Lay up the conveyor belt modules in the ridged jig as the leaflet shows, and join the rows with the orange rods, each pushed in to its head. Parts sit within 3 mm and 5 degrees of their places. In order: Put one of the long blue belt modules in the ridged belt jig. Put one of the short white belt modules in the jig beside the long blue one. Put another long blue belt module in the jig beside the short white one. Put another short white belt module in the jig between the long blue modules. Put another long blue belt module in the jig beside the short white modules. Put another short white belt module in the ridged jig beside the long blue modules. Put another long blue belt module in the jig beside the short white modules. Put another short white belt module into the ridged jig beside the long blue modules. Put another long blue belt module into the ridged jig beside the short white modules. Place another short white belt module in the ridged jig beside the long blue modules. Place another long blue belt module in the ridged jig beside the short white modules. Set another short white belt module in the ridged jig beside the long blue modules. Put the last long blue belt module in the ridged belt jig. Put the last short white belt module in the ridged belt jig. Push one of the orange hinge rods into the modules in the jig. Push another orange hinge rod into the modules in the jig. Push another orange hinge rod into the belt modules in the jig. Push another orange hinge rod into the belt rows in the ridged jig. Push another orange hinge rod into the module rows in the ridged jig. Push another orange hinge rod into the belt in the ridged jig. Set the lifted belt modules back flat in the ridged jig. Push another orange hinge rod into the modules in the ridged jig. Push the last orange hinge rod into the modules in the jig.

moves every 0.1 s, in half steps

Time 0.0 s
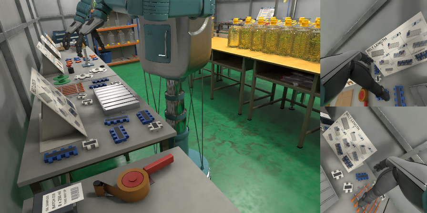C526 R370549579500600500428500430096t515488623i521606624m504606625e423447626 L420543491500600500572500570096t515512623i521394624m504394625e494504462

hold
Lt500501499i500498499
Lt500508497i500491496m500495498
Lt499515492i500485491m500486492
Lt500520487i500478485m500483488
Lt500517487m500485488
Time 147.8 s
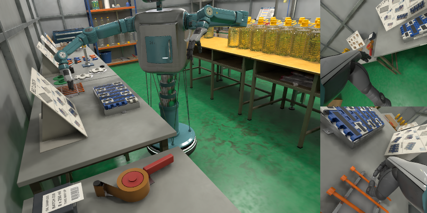C526 R344619586493599515541517410007t517531606i518563607m506543574e371544654 L540566534500600500552500586096t515526616i521380616m504381617e614532592

hold
R498514501
R497528503
R499536503502500499500
R500534500
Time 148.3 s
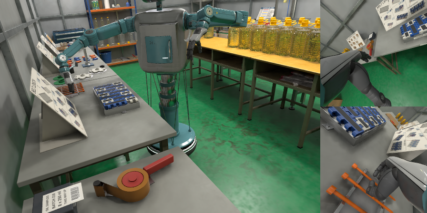C526 R344625586493598516541517410007t517531606i518563607m506543574e373547652 L540566534500600500552500586096t515526616i521380616m504381617e614532592

R500526500
R500516500
R500508500
hold
hold
hold
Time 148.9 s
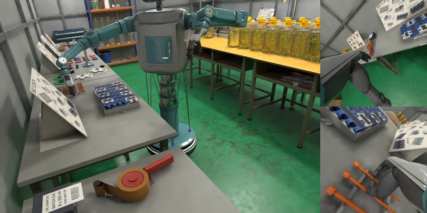C526 R344628586493598516541517410007t517531606i518563607m506543574e374550650 L540566534500600500552500586096t515526616i521380616m504381617e614532592

Rt500505500i500495500
hold
hold
Ri500495500
Ri500495500
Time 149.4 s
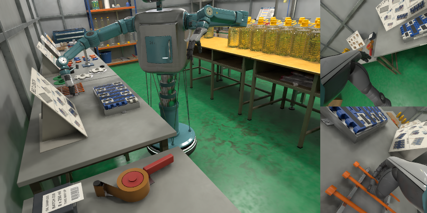C526 R344628586493598516541518410000t517536606i518557608m506543574e374550650 L540566534500600500552500586096t515526616i521380616m504381617e614532592

Rt500501500
Rt501500500i500499500
Rt500500499i500498499m500500499
Rm500500497
Rt500501499i501497498
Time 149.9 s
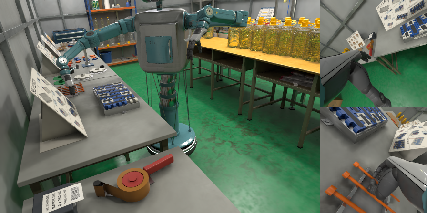C526 R344628586493598516541517410000t517536606i519555608m506543573e374550650 L540566534500600500552500586096t515526616i521380616m504381617e614532592

Rm500500497
Rt500502499i500498499m500500497
Rm500500497
hold
Rm500501498
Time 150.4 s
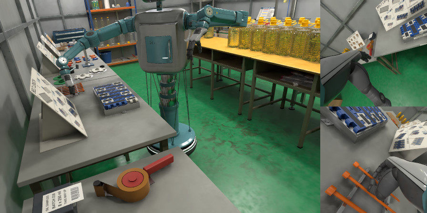C526 R344628586493598516541518410000t517536606i519554607m506543569e374550650 L540566534500600500552500586096t515526616i521380616m504381617e614532592

hold
hold
R500486500 L511496504
R502468499e490470513 L524490511
R510446498 L546480519500494500500
R527434492 L561472526500486500500
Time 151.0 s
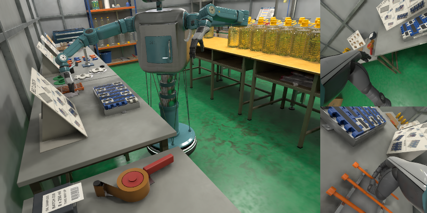C526 R344623586493598516541518410000t517536606i519554607m506544568e372544653 L543565536500600500551500586096t515526616i521380616m504381617e617531596

R558444483 L575468533500480500500
R587462475500502500500 L586464537500476500500
R604480472 L591462539500474500500
R607490471498502501500e499472494 L591462539502472499500
R608498468e505474482 L590462537502472499500
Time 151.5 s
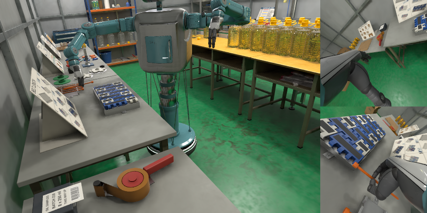C526 R364612580492598516540518410000t517536606i519554607m506544568e369535658 L565556545500600499532501595096t515526616i521380616m504381617e626530616

R608498468e510478472 L588462536502474499500
R609498470500500500500 L578466534502478499500
R607498471500502500500 L567472530502482499500
R606500469500502500500 L555478522500488500500e504510535
R608498468 L545482518500494500500
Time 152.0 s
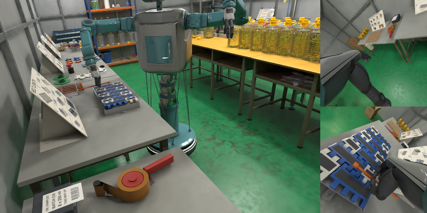C526 R395612571492598516539518409000t517536606i519554607m506544568e373530647 L587546555499600500512500599096t515526616i521380616m504381617e629531631

R609498470500502500500e536478438 L532486512
R608498468e541478439 L521490508
R606498469e545486439 L511494504
R607500471498502501500e553492436 L505498502
R609498470
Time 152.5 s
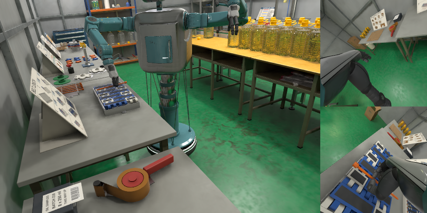C526 R424612562491598515537518409000t517536606i519554607m506544568e385525630 L592544557500600500511500599096t515526616i521380616m504381617e629532634

R609498470
R606498469
R606498469500502500500e574502444
R606498469e578502449
R608498468498502501500e576526454
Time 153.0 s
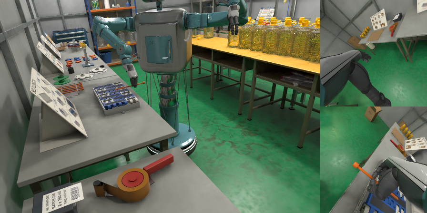C526 R453611554491598516536518408000t517536606i519554607m506544568e403526615 L592544557500600500511500599096t515526616i521380616m504381617e629532634

R607500471e576532460
R603502471498500501500
R595506472498500501500
R584516477e570544480
R556528484e548556490
